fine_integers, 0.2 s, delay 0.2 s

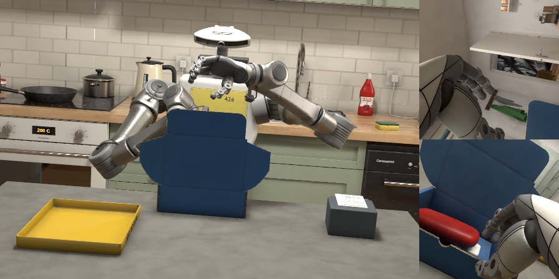R 662 -67 114, 30 15 -94, 95 1 31, 37, tips 14 24 134, 25 78 136, 7 78 135, -12 78 131. L 777 -17 350, 79 -46 -41, 14 79 -60, 56, tips 13 -15 134, 25 -87 136, 6 -87 135, -11 -87 131. Base. Camera 2516 92 559, -98 -5 -20, -6 100 6
66205,-6713,11395,20752,21471,4839,3724,1420,2421,13447,2497,7768,13558,656,7762,13503,-1164,7826,13130,77742,-1710,34963,-1989,20753,-7804,5582,1274,-1485,13382,2469,-8692,13555,626,-8682,13538,-1117,-8722,13128,0,0,0

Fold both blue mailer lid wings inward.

66593,-6723,9291,20731,21453,4835,2802,1520,3021,13447,2497,7168,13558,656,7362,13503,-1164,7326,13130,78570,-1922,34688,-1987,20754,-7799,5550,1257,-1479,13379,2467,-8738,13555,630,-8742,13532,-1123,-8770,13124,16,-14,1
